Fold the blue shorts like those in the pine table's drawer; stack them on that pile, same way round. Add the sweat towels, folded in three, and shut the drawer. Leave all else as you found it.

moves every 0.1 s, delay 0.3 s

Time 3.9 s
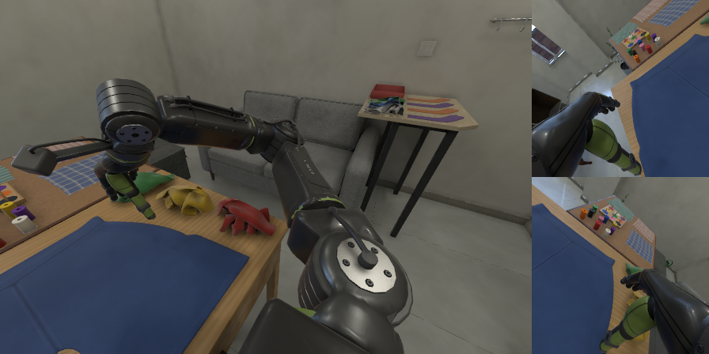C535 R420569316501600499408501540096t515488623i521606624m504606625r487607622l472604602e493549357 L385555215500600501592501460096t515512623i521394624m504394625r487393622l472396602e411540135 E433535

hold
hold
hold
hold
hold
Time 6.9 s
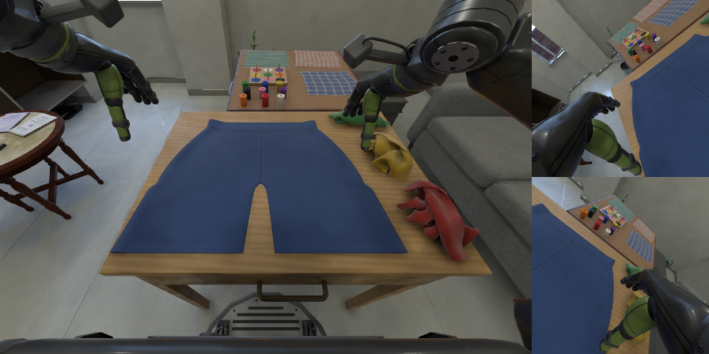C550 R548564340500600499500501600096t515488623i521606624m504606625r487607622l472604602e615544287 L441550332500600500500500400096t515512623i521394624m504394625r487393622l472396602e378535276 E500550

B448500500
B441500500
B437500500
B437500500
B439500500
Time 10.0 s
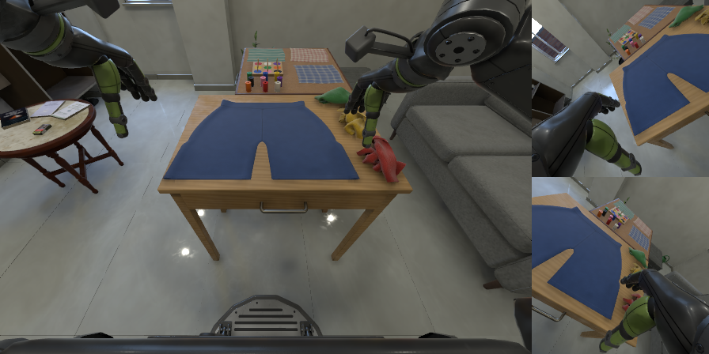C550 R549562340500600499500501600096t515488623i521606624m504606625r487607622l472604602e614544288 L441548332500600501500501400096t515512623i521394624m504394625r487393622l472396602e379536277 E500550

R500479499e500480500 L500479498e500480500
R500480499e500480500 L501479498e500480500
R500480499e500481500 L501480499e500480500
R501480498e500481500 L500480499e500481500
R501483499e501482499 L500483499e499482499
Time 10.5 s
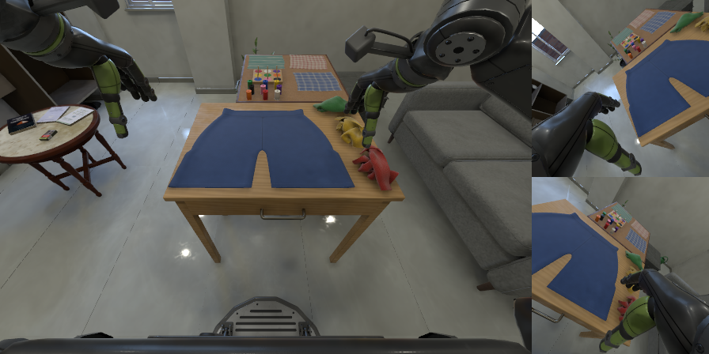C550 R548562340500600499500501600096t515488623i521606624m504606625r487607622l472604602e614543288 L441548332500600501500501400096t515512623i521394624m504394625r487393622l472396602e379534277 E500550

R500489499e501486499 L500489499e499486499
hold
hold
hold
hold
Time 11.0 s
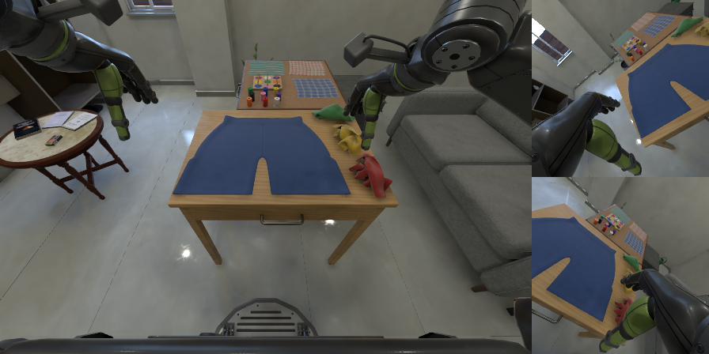C550 R548564339500600499500501600096t515488623i521606624m504606625r487607622l472604602e615544288 L441550332500600501500501400096t515512623i521394624m504394625r487393622l472396602e378535276 E500550

hold
B500502500
B500510500
B500524500
B500538500
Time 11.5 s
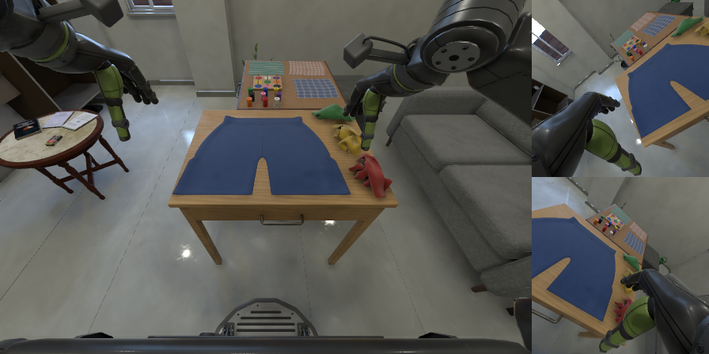C550 R548564339500600499500501600096t515488623i521606624m504606625r487607622l472604602e614544288 L441550332500600501500501400096t515512623i521394624m504394625r487393622l472396602e378535276 E500550

B500548500
B500552500
B500551500
B500544500
B500533499
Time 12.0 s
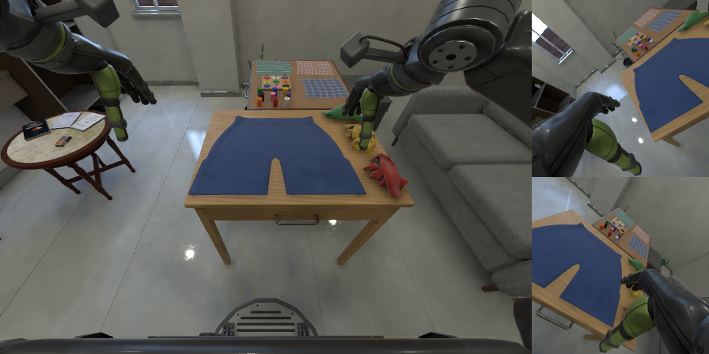C550 R548564339500600499500501600096t515488623i521606624m504606625r487607622l472604602e614543288 L440550332501600501500501400096t515512623i521394624m504394625r487393622l472396602e378535276 E500550

B500519500
hold
hold
hold
hold
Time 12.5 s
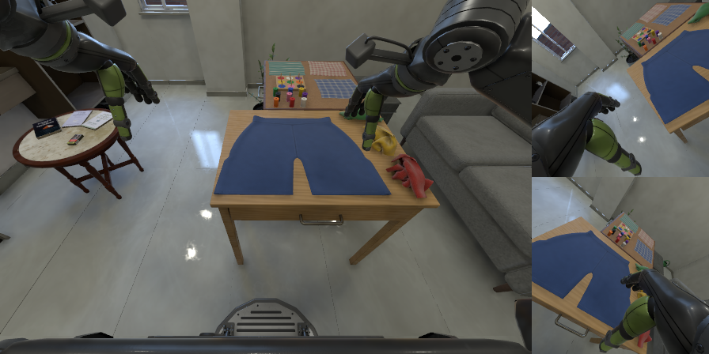C550 R550564339500600499500501600096t515488623i521606624m504606625r487607622l472604602e617544287 L442550332501600501500501400096t515512623i521394624m504394625r487393622l472396602e381535277 E500550

hold
hold
hold
hold
hold
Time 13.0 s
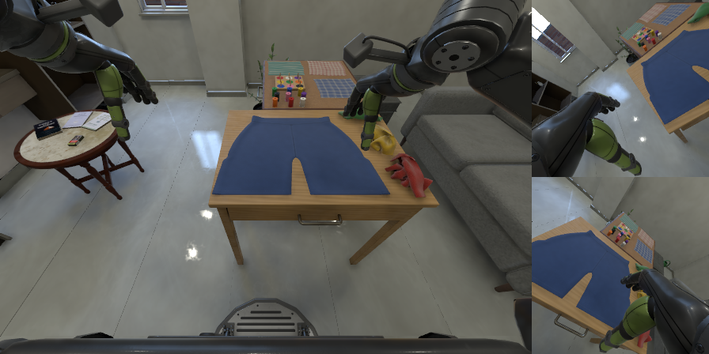C550 R548564339500600499500501600096t515488623i521606624m504606625r487607622l472604602e615544288 L441550332500600501500501400096t515512623i521394624m504394625r487393622l472396602e379535276 E500550

R501507500t500510501i500490501m500489500r500489500l500492504
R501516500t500512501i500488501m500488500r500488500l500491505
R501526501500500501500t500513501i500487500m500488500r500489500
R502532501501500501500t500512500i500489500m500488500r500488500l501493503
R502535501501500501500t500512500i500488500m500488500r500488500l501491503
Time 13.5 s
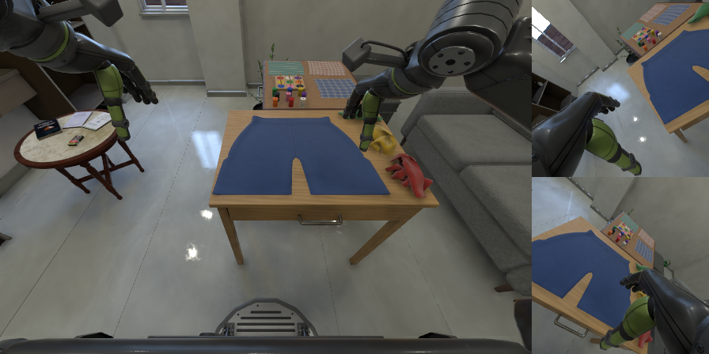C550 R549567340500600499500501600085t515497624i521596626m504597625r488597622l472598606e615545287 L441550332500600501500501400096t515512623i521394624m504394625r487393622l472396602e378535276 E500550

R502536501501500502500t500512500i500488500m500488500r500488500l500490502
R502536500502500502500t500511500i500489500m500488500r500488500l500487501
R502535499502500502500t500503500i500498500m500499500r500494500l500492500
R502535499502500502500t501515498i500493499m500497499r500496500l500494500
R502535499502500502500t500503500i500498500m500497500e505513490
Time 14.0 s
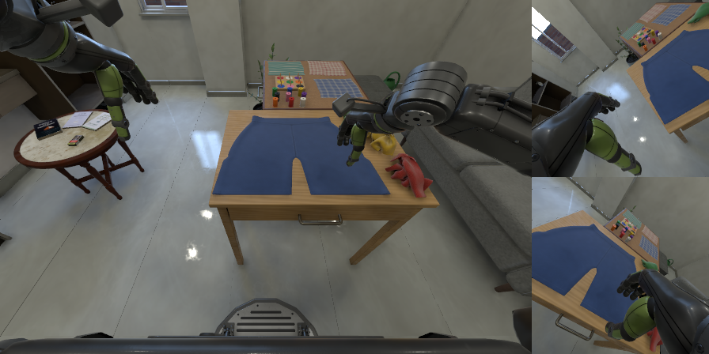C550 R549587341497600501500499600049t515515625i521578625m504579625r488579622l472583610e619555283 L441550332500600501500501400096t515512623i521394624m504394625r487393622l472396602e378535276 E500550

R502535498503500502500t500504500i500496500m500497500e506510489
R502534496504500503500t499496500i500501500m500498500e506513487
R502535493506500503500t500497500i500501500m500499500e507515484
R503534490507500503500t500498500
R503534487508499503500
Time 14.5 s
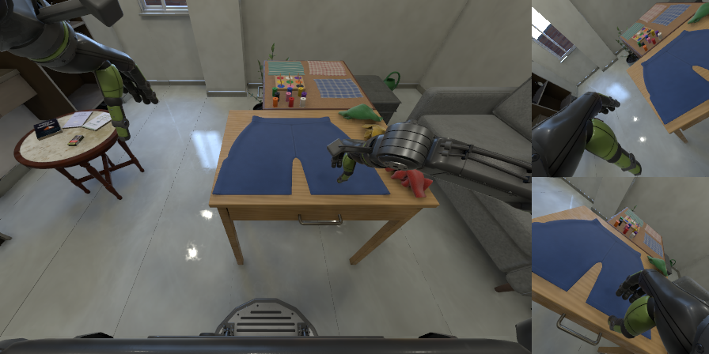C550 R550606340493600505500495600038t515521624i521573625m504575625r488575622l472577610e622562277 L441550332500600501500501400096t515512623i521394624m504394625r487393622l472396602e378535276 E500550

R502535486510499504500
R502535486510500504500
R502534487510500503500
R502534489511499503500
R502535490512499503500
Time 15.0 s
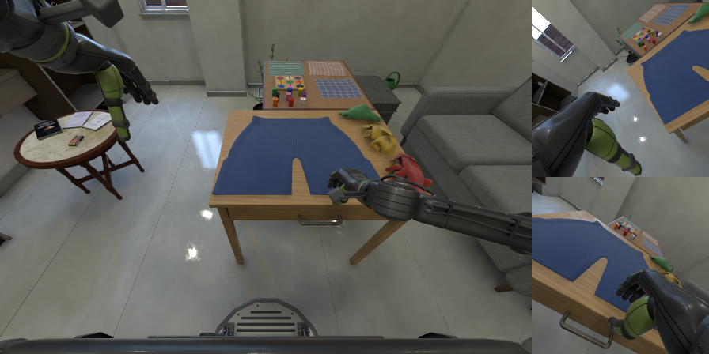C550 R551626334487597520500479598040t515520624i521574625m504574625r488575622l472577610e626571266 L441550332500600501500501400096t515512623i521394624m504394625r487393622l472396602e378535276 E500550

R502535490512500503500
R502534490513499502500e496520490
R502531491512499502500
R501527492511499502500
R500520494509499501500
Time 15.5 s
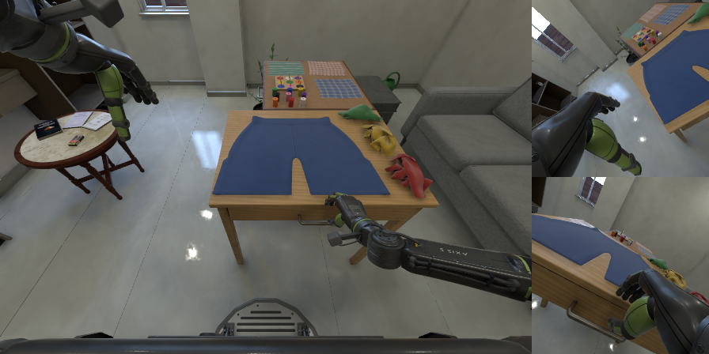C550 R552645329482590540500459591040t515520624i521574625m504574625r488575622l472577610e625581258 L441550332500600501500501400096t515512623i521394624m504394625r487393622l472396602e378535277 E500550

R500514496507499501500
R500506498
R500501499
hold
hold
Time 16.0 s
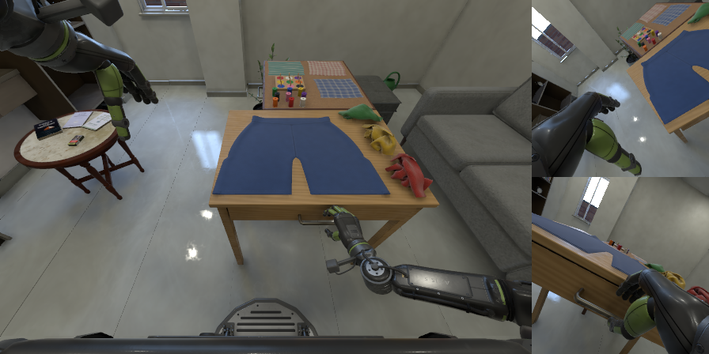C550 R552655327479583552500447585040t515520624i521574625m504574625r488575622l472577610e623588255 L441550332500600501500501400096t515512623i521394624m504394625r487393622l472396602e378535277 E500550

hold
hold
R500498499
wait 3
R500500500t500503500i500499500m500499500r500496500l500497500
R499502501t501513498i500494499m500497499
R498503502t500504500i500498500m500499500
R498504503t501513497i500492499m500495499
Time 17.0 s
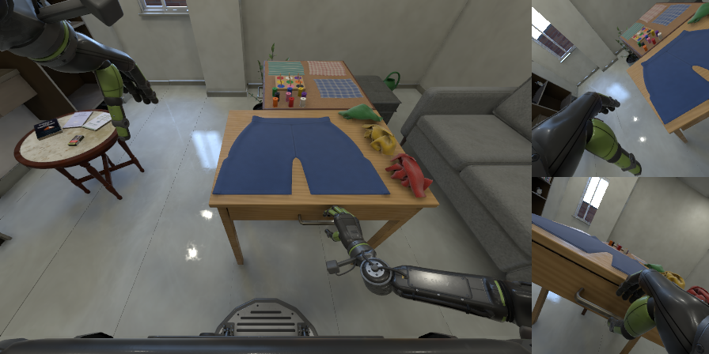C550 R552654327479583552500447585039t515520624i521574625m504574625r488574622l472576610e623588255 L441550332500600501500501400096t515512623i521394624m504394625r487393622l472396602e378535277 E500550

R499504503t499500500i500499500m500499500
R499504502t499494501i500501500
R498504502t499491502i500503501m500501501
R498504502
R499503502
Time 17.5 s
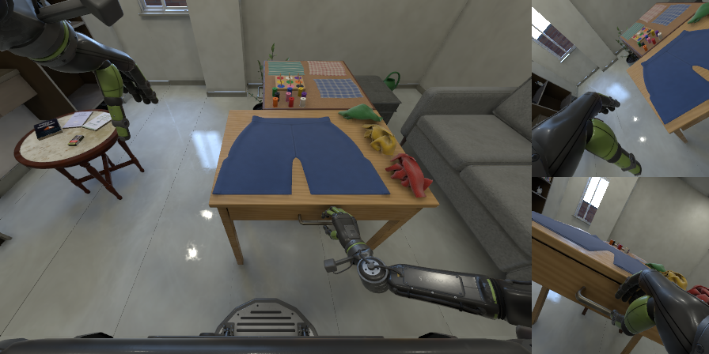C550 R551657328479583552500447585029t515526624i521570625m504571625r488571622l472574610e621590256 L441550332500600501500501400096t515512623i521394624m504394625r487393622l472396602e378535277 E500550

R499503502
R498504502
R498504502
R498504503500501500500
R499504503
